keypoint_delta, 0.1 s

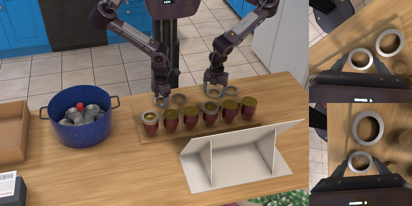R 3 1087 1269, 0 100 0, 47 0 -88, 84. L 270 1087 1325, 0 100 0, 91 0 -42, 84. Base. Camera 1115, -2 66 75, 100 3 0

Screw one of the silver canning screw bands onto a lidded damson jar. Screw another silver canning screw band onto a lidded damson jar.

R500503501512500478489499520 L500502501478501509521501490 B500500500
